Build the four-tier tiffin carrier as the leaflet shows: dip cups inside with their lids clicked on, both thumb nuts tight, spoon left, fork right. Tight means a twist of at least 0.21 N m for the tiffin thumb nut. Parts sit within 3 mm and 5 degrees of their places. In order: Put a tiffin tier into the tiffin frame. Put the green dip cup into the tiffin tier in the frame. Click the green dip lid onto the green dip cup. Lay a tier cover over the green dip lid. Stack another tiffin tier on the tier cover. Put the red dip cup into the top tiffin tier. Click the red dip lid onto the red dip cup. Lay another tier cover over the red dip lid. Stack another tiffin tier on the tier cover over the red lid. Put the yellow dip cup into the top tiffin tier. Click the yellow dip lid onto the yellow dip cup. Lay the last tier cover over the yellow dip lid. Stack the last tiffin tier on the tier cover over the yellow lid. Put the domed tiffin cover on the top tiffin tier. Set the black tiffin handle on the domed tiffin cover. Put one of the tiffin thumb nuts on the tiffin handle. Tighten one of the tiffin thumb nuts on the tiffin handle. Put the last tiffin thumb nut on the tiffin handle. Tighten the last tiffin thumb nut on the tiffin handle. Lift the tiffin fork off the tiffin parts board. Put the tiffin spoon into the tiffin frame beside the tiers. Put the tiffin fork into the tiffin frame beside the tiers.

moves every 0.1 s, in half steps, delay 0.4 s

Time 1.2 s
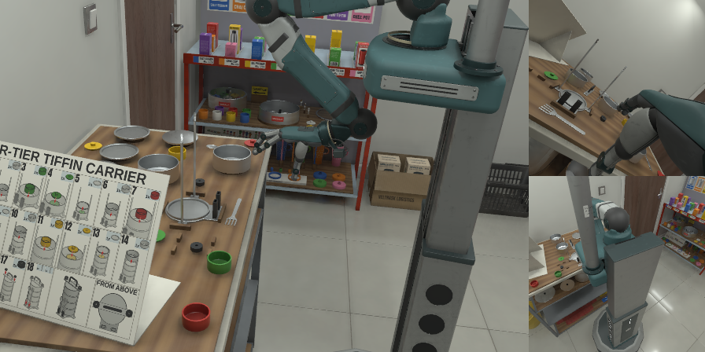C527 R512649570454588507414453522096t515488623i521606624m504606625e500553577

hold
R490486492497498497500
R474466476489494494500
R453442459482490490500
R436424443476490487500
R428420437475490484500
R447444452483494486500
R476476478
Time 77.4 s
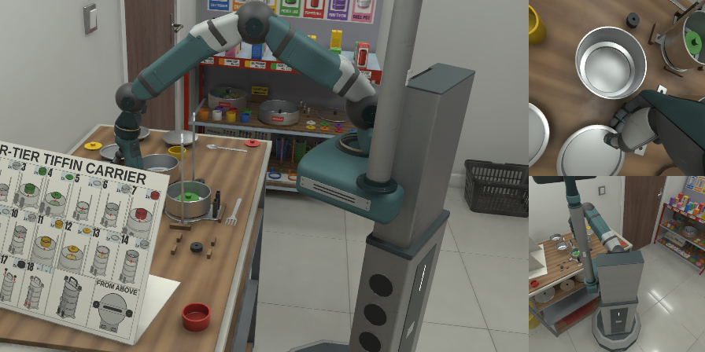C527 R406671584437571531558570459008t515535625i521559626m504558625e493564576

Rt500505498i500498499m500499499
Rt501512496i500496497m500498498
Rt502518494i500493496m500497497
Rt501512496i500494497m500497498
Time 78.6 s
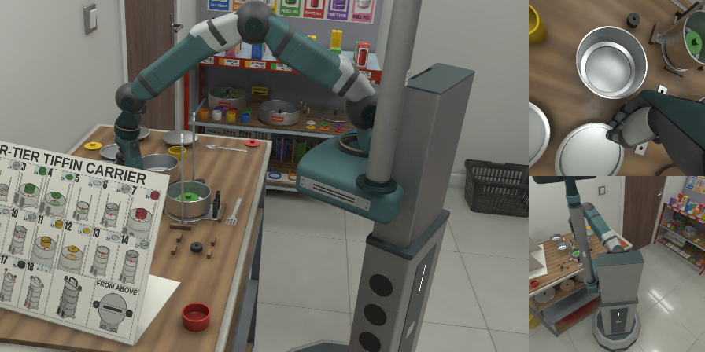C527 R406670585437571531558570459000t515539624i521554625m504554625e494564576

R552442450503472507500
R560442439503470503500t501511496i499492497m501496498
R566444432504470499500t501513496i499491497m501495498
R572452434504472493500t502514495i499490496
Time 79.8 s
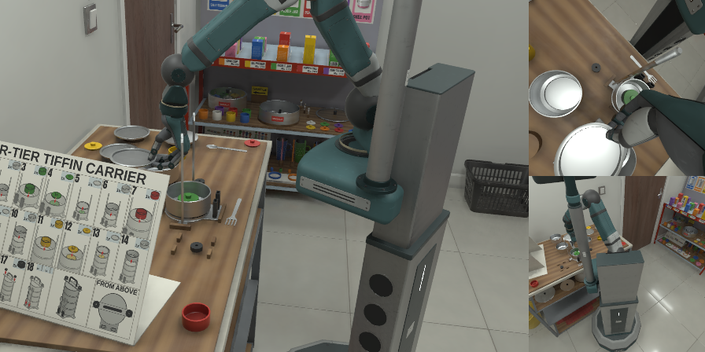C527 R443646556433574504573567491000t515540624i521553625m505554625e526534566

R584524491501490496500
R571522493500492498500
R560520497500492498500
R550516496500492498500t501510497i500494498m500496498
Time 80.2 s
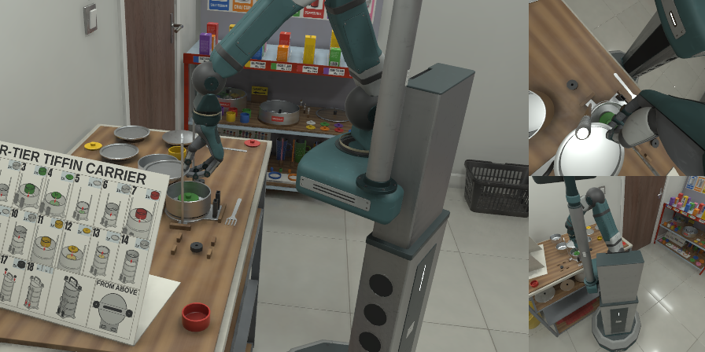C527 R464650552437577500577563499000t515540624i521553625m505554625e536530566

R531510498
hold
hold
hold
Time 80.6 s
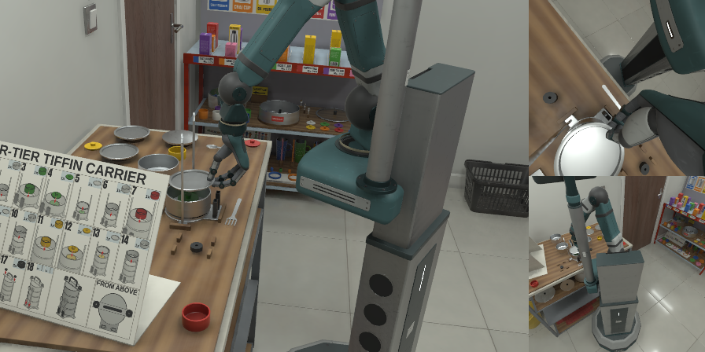C527 R476654551437578497578563503000t515540624i521553625m505554625e541528566

hold
hold
hold
R485502501500502498500
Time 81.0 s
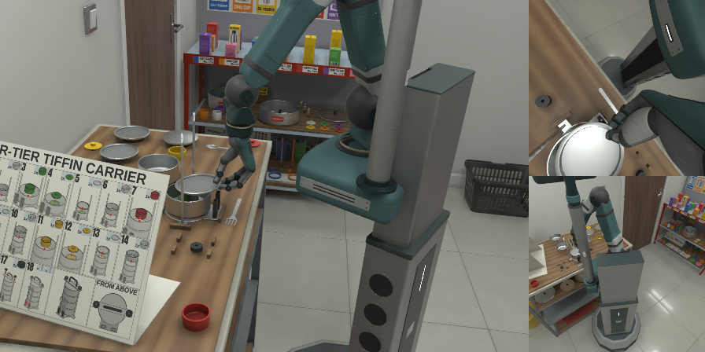C527 R478655551438578496578562504000t515539625i522554625m504554625e542528566

R471506502501504496500
R467510501501504496500
R473510500501502496500
R485512501
R496512501
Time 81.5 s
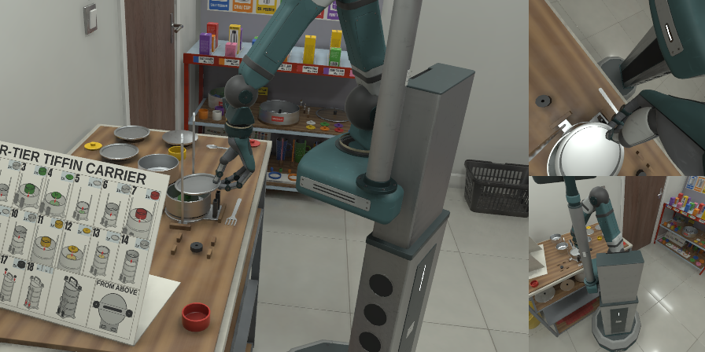C527 R478655551438578496578562504000t515539625i522554625m504554625e541528566

R500508500
hold
hold
hold
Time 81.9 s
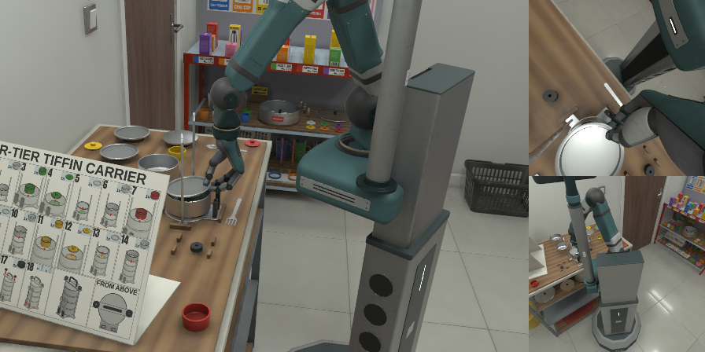C527 R472658552440580498580560503000t515539625i522554625m504554625e534531564

R500500500t501508497i499495498m500498499
Rt500503499i500498499m500499499
Rt500499500i500501500m500501500
Rt500497500i500503500m500503500
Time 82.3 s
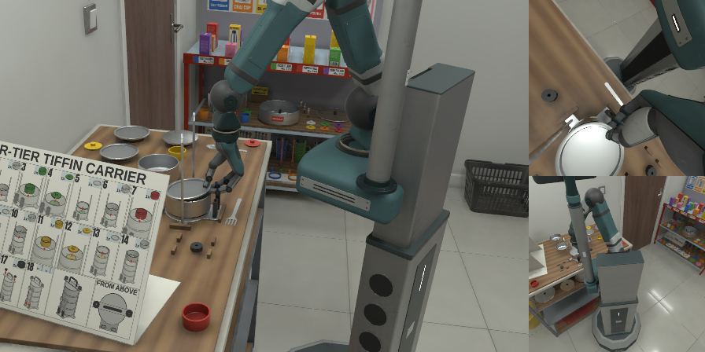C527 R472658551440580498580560503000t515539625i522554625m504554625e534531564

Rt500495500i500505500m500505500
Rt500490500i500511500m500510500
Rt500492500i500512500m500508500
Rt500495500i499512500
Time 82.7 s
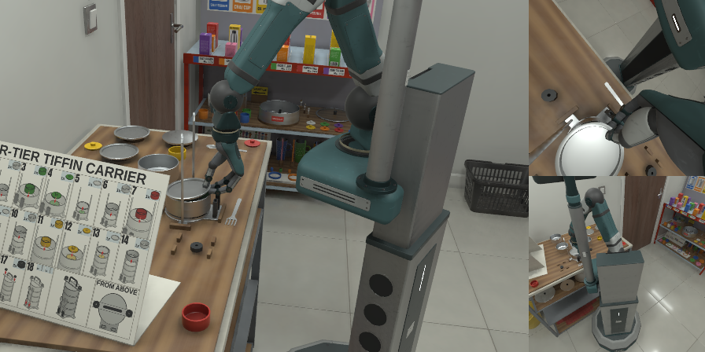C527 R472658551440580498580560503001t515538625i522554625m504555625e534531564

Ri499506500
Ri500499500
Ri500497501
hold
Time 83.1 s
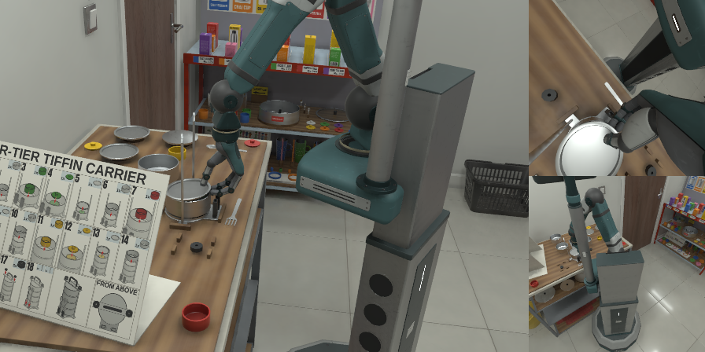C527 R472658551440580498580560503018t515530625i522562625m504563625e534531564

Ri500498500
hold
hold
hold
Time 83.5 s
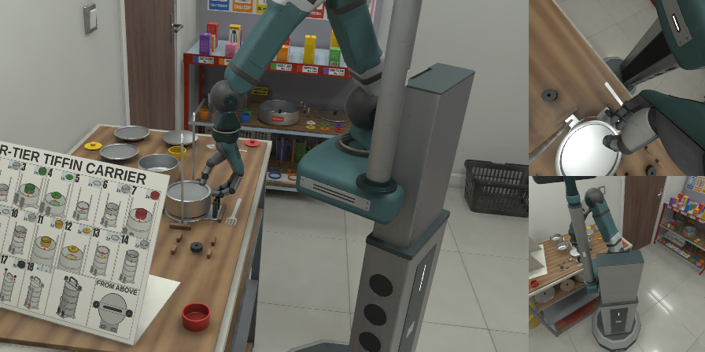C527 R472658551440580498580560503022t515529625i521567625m504565625e534531564

hold
R506500501
R514498501
R520486502
R522476501500498500500
R522468501
R522466501500498500500
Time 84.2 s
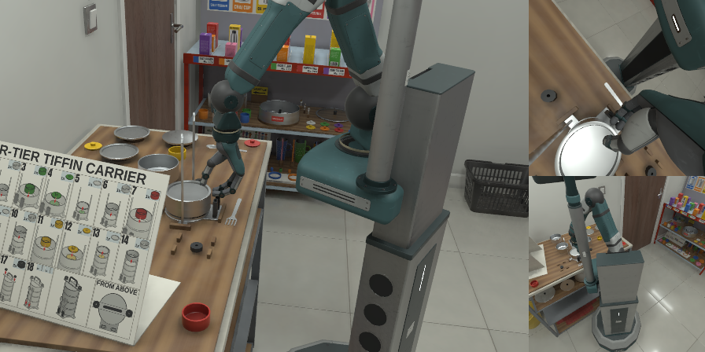C527 R473658552440580498580560503021t515528625i521565625m504565625e535530565

R514476501
hold
hold
hold
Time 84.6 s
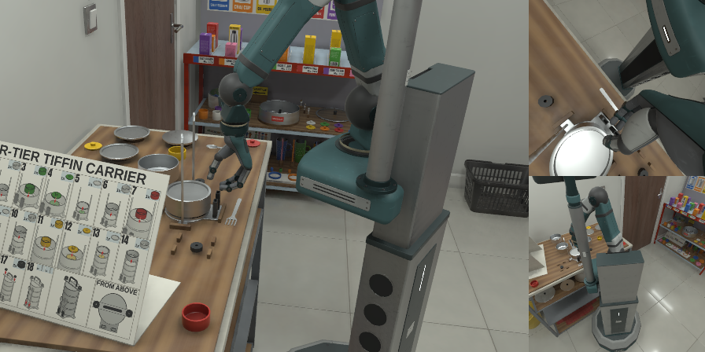C527 R477653552440580497580560504021t515528625i521565625m504565625e541528566

hold
hold
hold
R492480488499518506500t500494500i500506500m500506500
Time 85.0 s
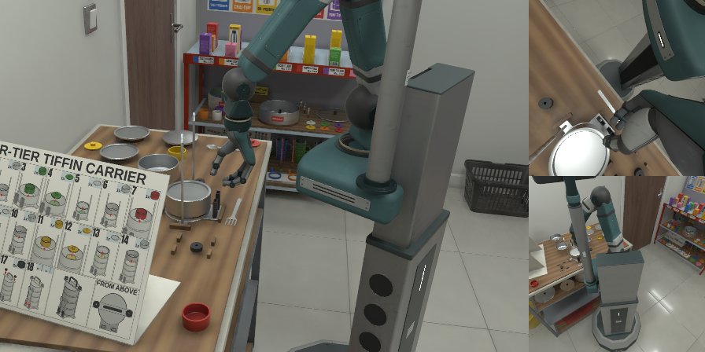C527 R478651552440580497580560504021t515528625i521565625m504565625e544527567

R483458476496538511500t500482500i500518500m500517500
R471440463490556516500t500471500i500529500m500527500
R460436459486568517500t500468499i500535499m500534500
R450438455482574517500t500466494i500534493m500534495
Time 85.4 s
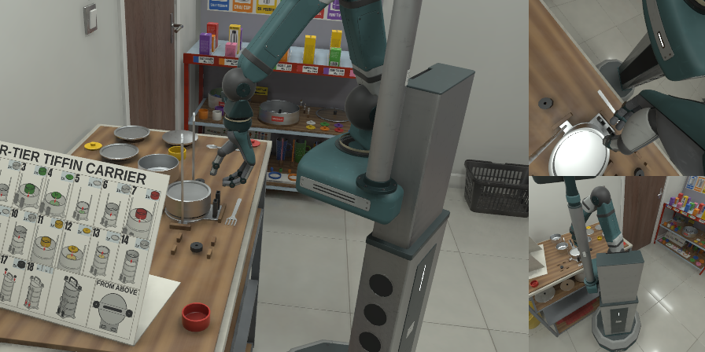C527 R478651552440580498580560503021t515528625i521565625m504565625e544527567

R447442454481574514500t501472490i500525489m500528491
R442448455477574511500t502479490i500514492
R439456458476574509500t499488493i500512492m500511494
R439466462476572509500t499495496i500506495
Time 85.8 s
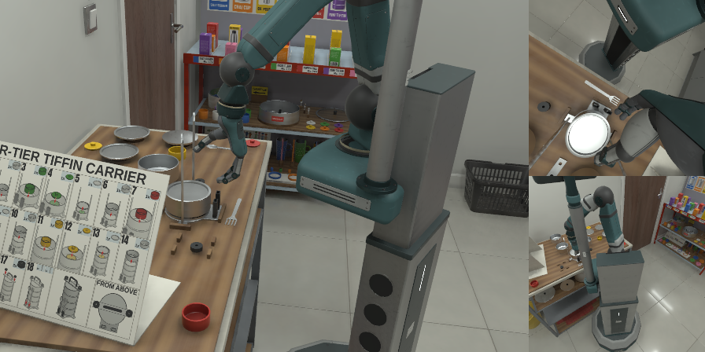C527 R471638545435573519566567467086t515498625i521600626m504597626e549526568

R440472467474568509500
R440480473474568507500i500500499m500501499
R440488477472568504500
R437496478470568506500
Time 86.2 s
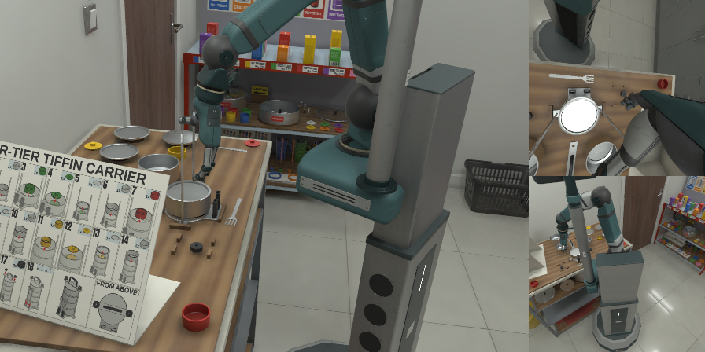C527 R458628536447574542528561426096t515472614i521622615m504621616e545527565

R436504482468568505500
R437512489468568505500
R438522495466568505500
R438536501464568507500
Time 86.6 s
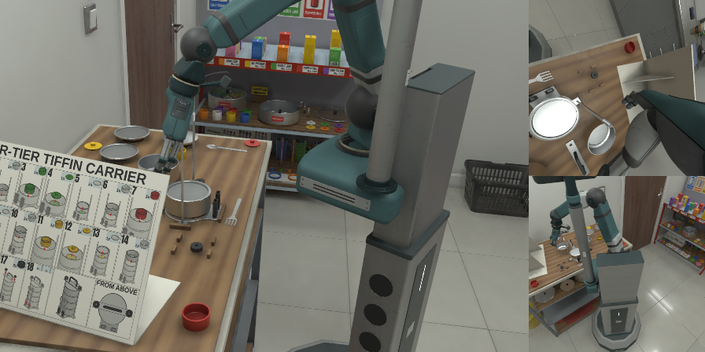C527 R448625532465580548491548413096t514472614i521622614m504622615e540529563

R441546508462568506500
R446558515461566508500
R450570522459564508500
R457582530459562510500
